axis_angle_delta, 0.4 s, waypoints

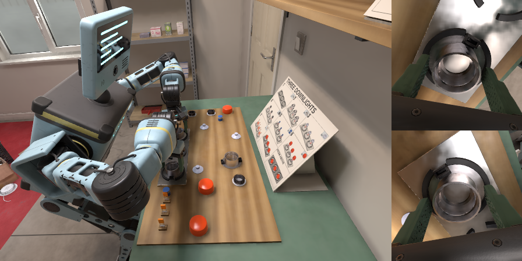R 398 -120 54, -1 -1 -100, -95 30 0, 71. L 398 118 52, -1 1 -100, -96 -28 1, 71. Base. Camera 552 -724 643, -6 82 -57, 100 2 -8

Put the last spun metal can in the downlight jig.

right position: 2.4 0.5 4.8; rotation: 0.01 -0.01 -1.00 4.9
left position: 1.9 0.4 5.5; rotation: 0.16 -0.75 0.65 0.2
base: 0.0 0.0 0.0
